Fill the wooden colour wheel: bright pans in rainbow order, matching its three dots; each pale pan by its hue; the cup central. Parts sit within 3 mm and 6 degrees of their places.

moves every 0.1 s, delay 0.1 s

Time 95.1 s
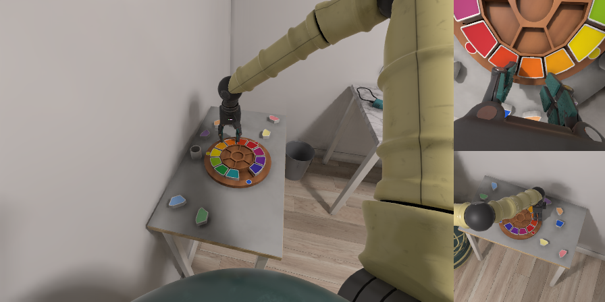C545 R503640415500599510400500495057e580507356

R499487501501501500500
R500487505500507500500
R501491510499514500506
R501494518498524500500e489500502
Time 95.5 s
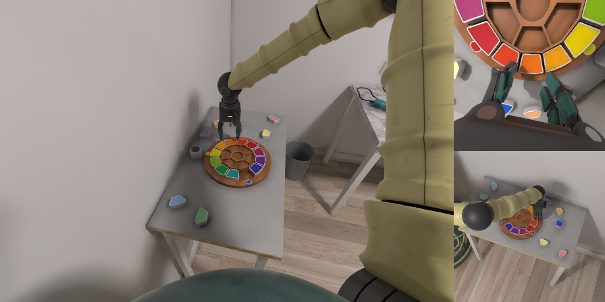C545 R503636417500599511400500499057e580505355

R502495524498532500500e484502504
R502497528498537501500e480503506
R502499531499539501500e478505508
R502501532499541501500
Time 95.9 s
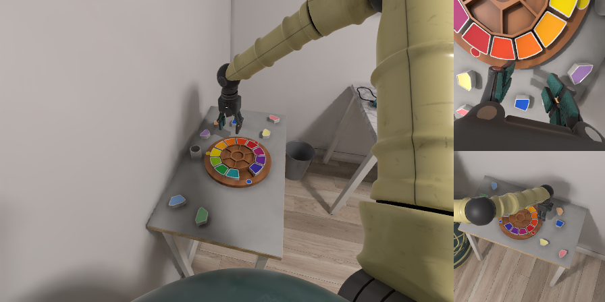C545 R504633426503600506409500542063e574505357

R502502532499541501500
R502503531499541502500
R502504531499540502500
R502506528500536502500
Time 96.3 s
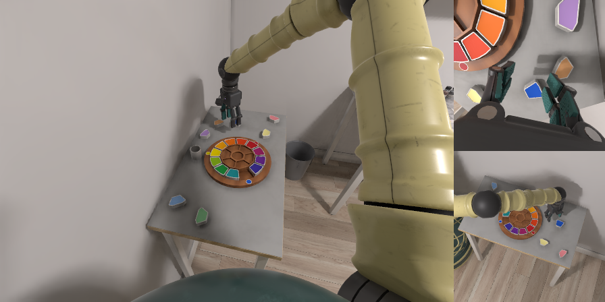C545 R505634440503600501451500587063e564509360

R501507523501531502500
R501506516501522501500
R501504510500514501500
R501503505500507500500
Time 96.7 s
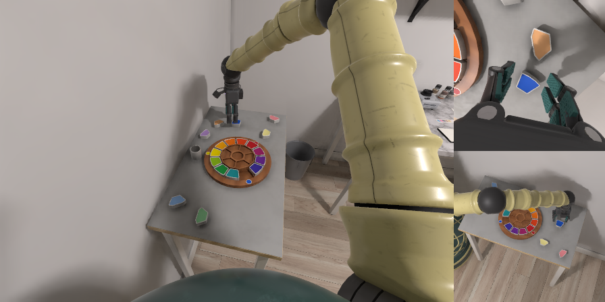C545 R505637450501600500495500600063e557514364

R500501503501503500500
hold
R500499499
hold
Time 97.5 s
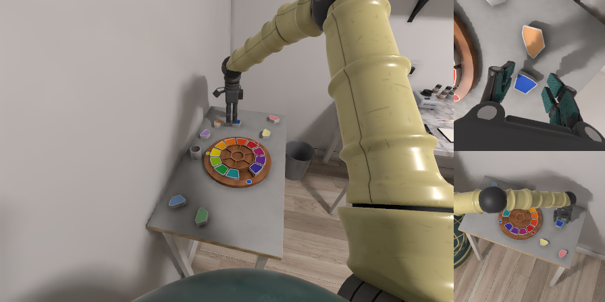C545 R506638452500600500502500600063e556515364

R500510499
R500509500
R500507499
R499504499500500500478
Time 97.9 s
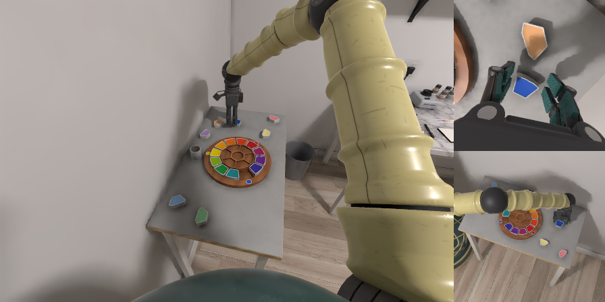C545 R506642451500600500502500600063e556517365

hold
hold
R500499500
R500498500
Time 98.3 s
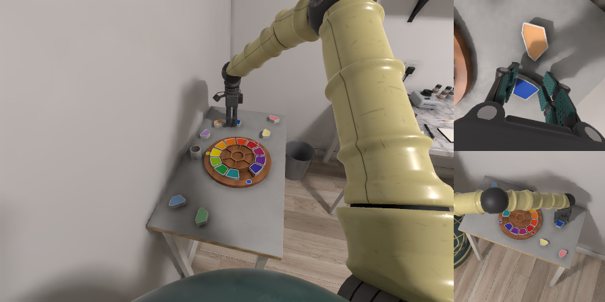C545 R506643451500600500502500600048e556517365

R500491500
R500484498500499500492e507492496
R501478490500494500500
R503478480500487500500
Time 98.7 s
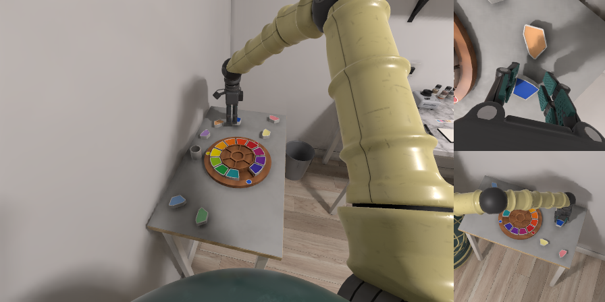C545 R506639450500600500500500600048e557516364

R505482467500478500500
R506489456499470500500
R507494448499465500500
R508498445499462500500
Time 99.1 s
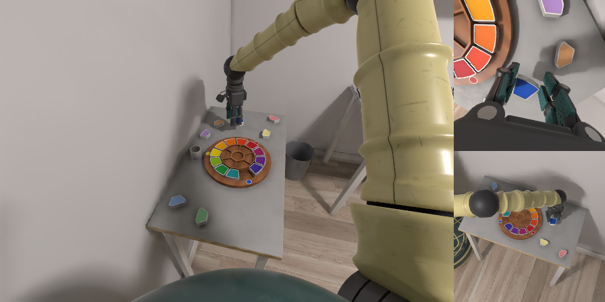C545 R508633435500600501464499593048e567506358

R509500443499460500500e538489483
R509500442499460500500e538492484
R509499442498461499500e536493484
R509499442498461499500
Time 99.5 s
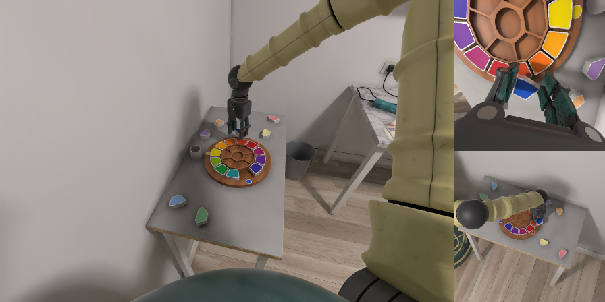C545 R512632411500600501418499558048e582499350

R508500442499461500500
R508500443499461500500
R509500443499460500500
R509501444499461500500e531503487
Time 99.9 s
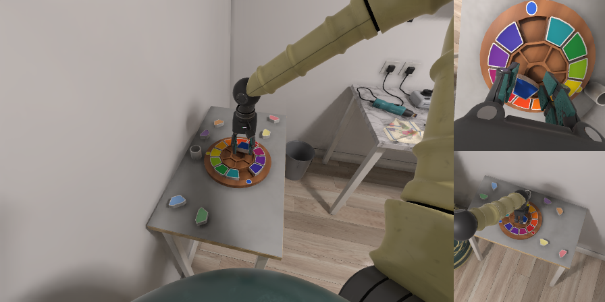C545 R516632386500600501400500502048e596497343

R507501449499465500500e526505490
R506502457499471499500e519504492
R505503469499479499500e513504495
R503503479499485500500e509503497
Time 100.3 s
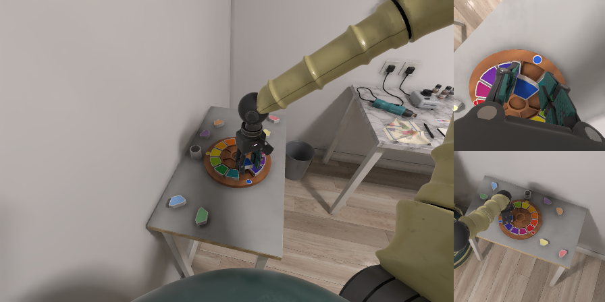C545 R520633366500600501411501455048e607497338

R502503489499492500500e504502500
R501502495499497500500
R500501498
hold
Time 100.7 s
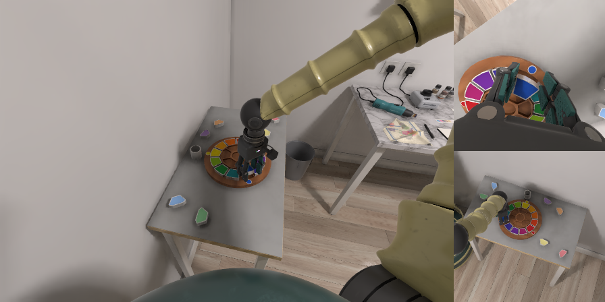C545 R521634362500600500416500446048e609498338

hold
R499500500
hold
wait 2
R500505501
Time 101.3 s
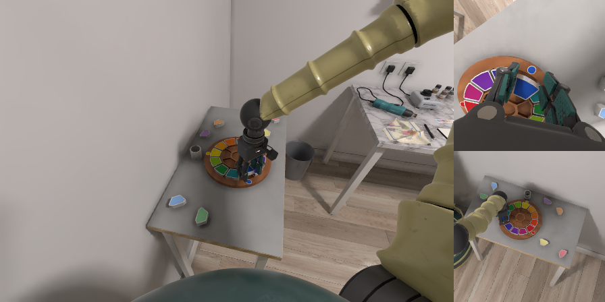C545 R521634362500600500416500446048e609499338

R500510502
R500511501
R500509500
R500507499
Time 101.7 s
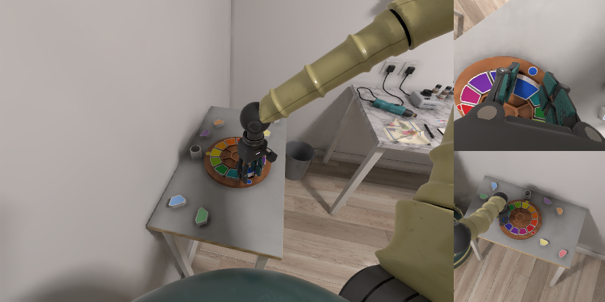C545 R521638362500600500416500446048e608500340

R500505500
hold
R499501500
hold
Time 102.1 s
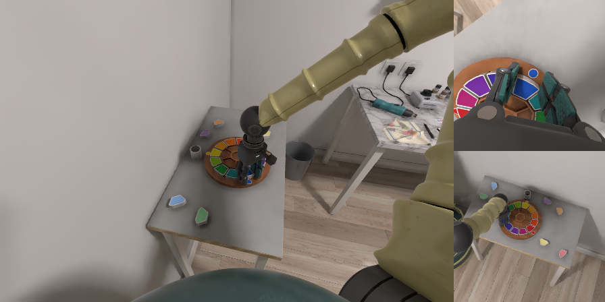C545 R521640362500600500416500446048e606500341

hold
hold
R500500500500500500510
R500500500500500500509
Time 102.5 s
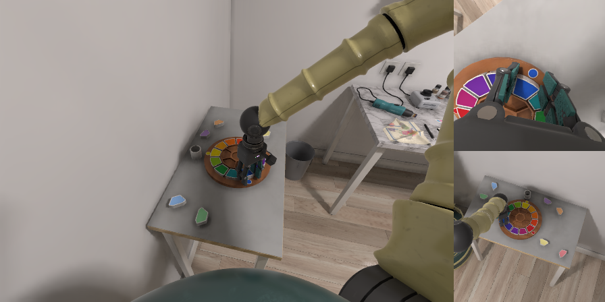C545 R521640362500600500416500446048e606500341

hold
hold
R499497500
R499491500
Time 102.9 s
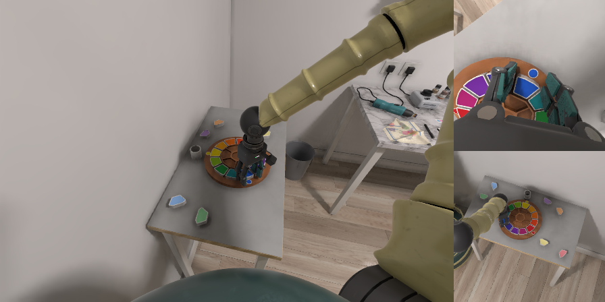C545 R521640362500600500416500446057e606500341

R496487498500503500500
R489488495500508500500
R479492492500517499490e476487502
R469495489500526499500e461483505
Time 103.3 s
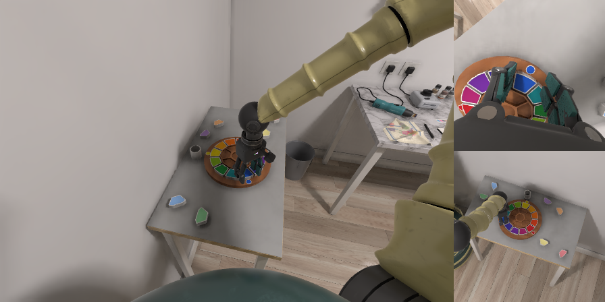C545 R518636361500600500413500451057e605498340

R461496486500532500500
R456498485500535500500
R455500484500537500500
R454500484500538500500
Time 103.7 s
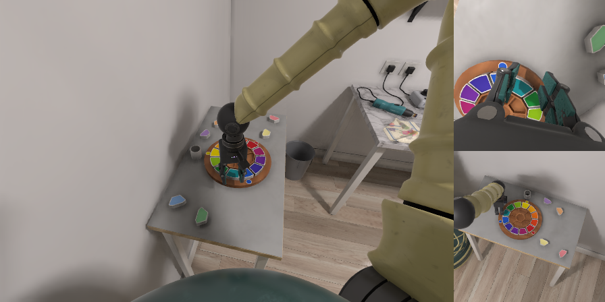C545 R503634356501600500400501494047e583489341

R454500484501538501500e434482492
R454500483501537501500e435484489
R454502483500537501500e433486485
R454503484500538501500e433489481
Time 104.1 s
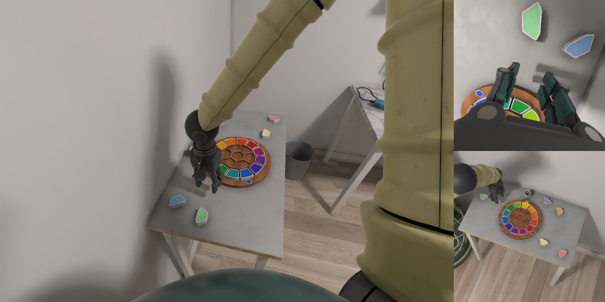C545 R483635348501600501412500548047e553480337

R457504485500536500500
R462505487500531500500
R470505490500524501500
R480504493500517501500
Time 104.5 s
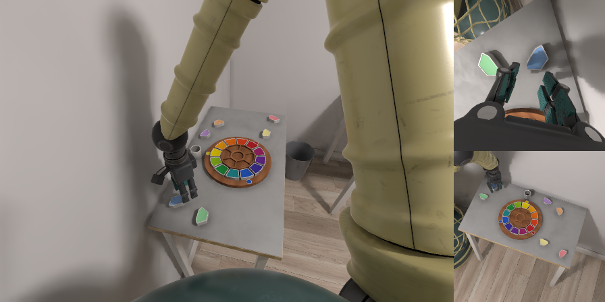C545 R465636341501600500448500586047e527477329

R489503496500510501500
R495502498500504501500
hold
R499500500500500500500
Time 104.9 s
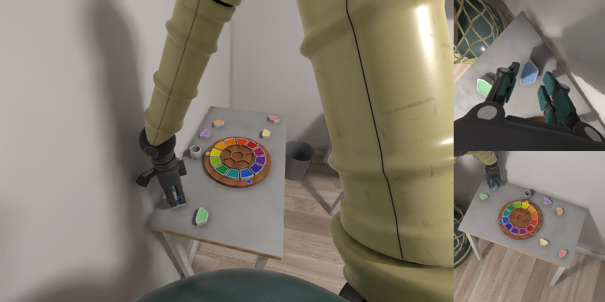C545 R459638339500600500464500593047e518477325

hold
hold
hold
hold
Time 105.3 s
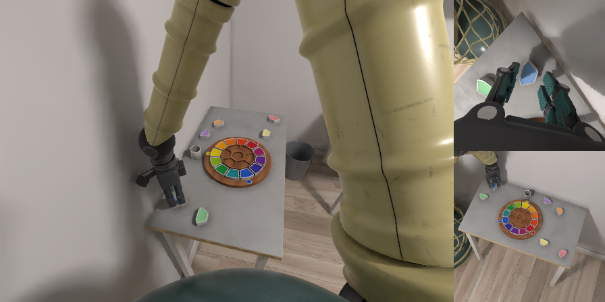C545 R459638339500600500464500593047e518477325

hold
R501500500
hold
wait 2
R499505500
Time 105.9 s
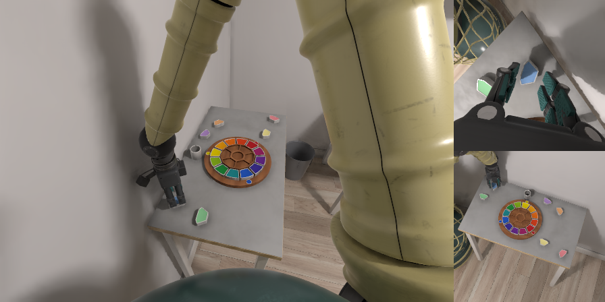C545 R459638339500600500464500593047e518477325

R499510499
R499512499500501500500
R500511499
R500508499
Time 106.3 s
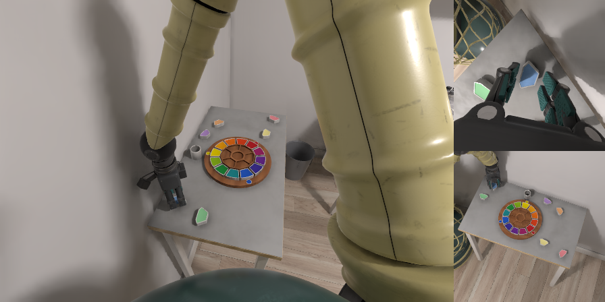C545 R459642339500600500464500593047e515478326

R500504500
hold
R500500500
R500500500500500500478
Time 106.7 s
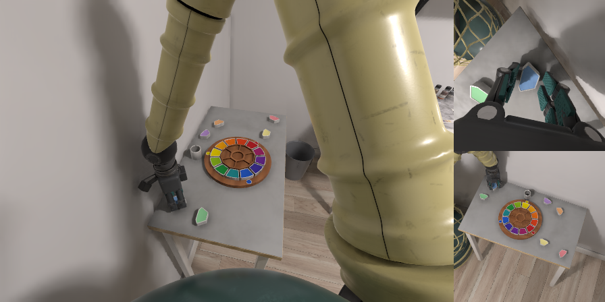C545 R459644339500600500465500594047e513479326

hold
hold
hold
R500494500
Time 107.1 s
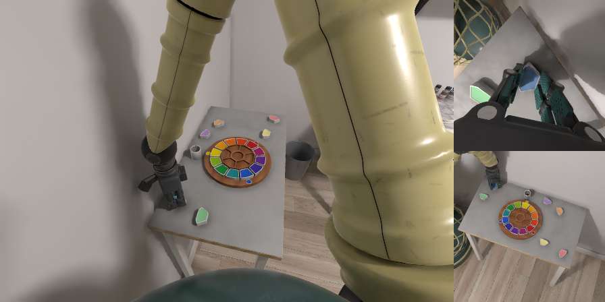C545 R459644339500600500465500594033e513480326

R500485500
R504476502500500500490
R510472505
R518475512
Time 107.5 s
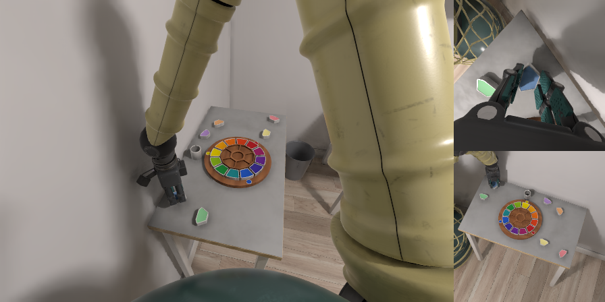C545 R460637340500600500465500594033e518476325

R528483519
R535491524500501500500
R539496526
R541499527500501500500e539503510
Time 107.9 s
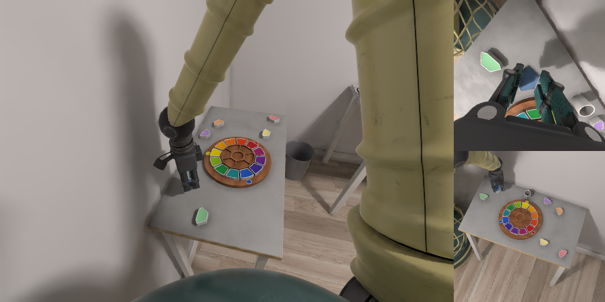C545 R473630348500600500465500594033e535473326

R541500528500502499500e539504510
R541500528
R541500528
R541500528501501500500
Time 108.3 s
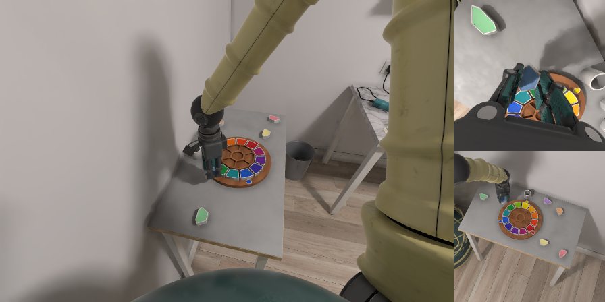C545 R490630361500600500467500594033e552475331

R541500528
R539500527500501499500
R534501523500501499500
R526502518
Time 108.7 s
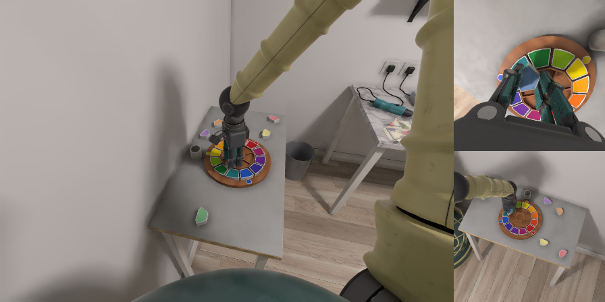C545 R508630373500600499469500595033e569477333

R518502513
R511502508501501499500
R505502503
R501501501
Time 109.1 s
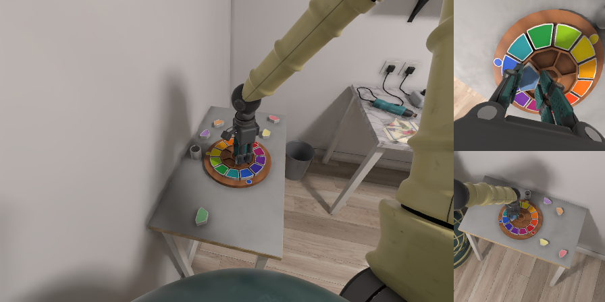C545 R515631378500600500470500595033e575480334

hold
R500500500
hold
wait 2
R499503500500499500500
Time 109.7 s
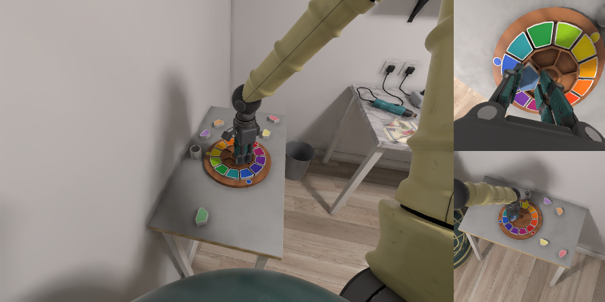C545 R515632378500600500470500595033e575479334

R499506499
R499508499500499500500
R500509499
R500510500e499507507
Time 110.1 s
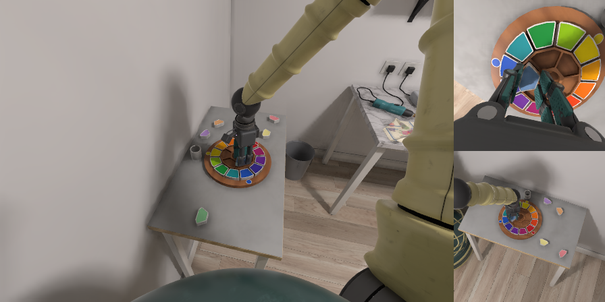C545 R515635378500600500468500595033e574480335

R500509500e499506507
R500506500e498503504
Re498501502
hold
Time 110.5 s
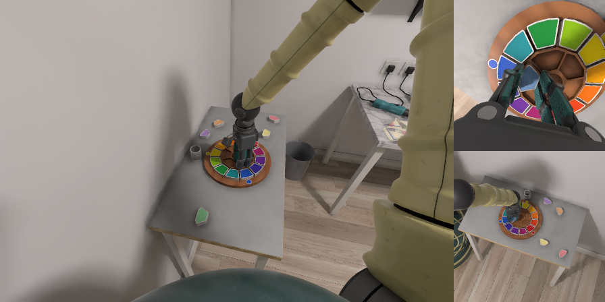C545 R515638378500600500468500595033e573483338

R500501500
hold
hold
R500501500500500500510
R500501500500500500508
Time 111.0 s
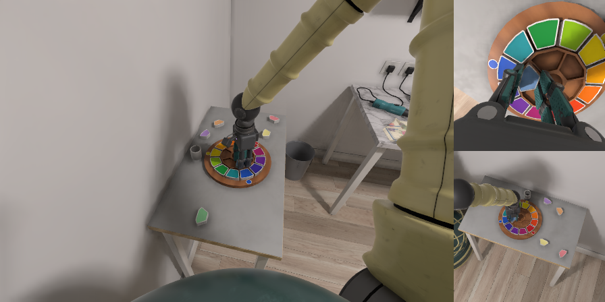C545 R515638378500600500468500595033e573483338

hold
hold
R499495500
R499488500
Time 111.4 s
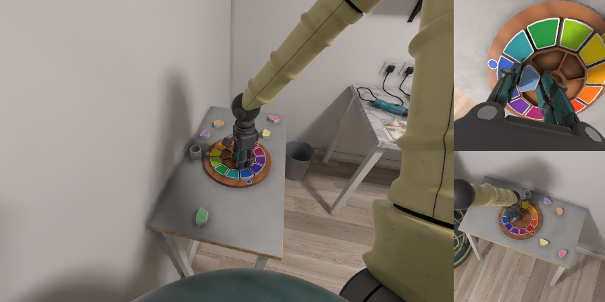C545 R515638378500600500468500595041e573483338

R502486504500501500500
R507489511500504500500
R513494523500508500506
R519496535500512500500
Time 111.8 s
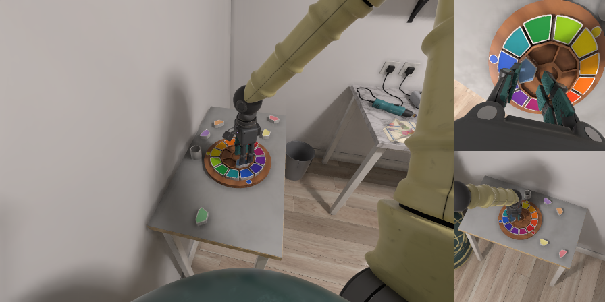C545 R517633381500600501472500596041e576481336

R524497543500515500500
R527498548500517500500
R528500551500518500500
R527500551500518500500
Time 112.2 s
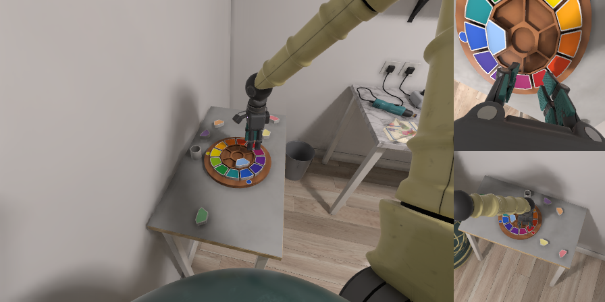C545 R527632401500600500495500600047e582486339

R528500551501518499500
R528500551501518499500
R528500551501518500500e505520515
R528501551501518500500e504522516
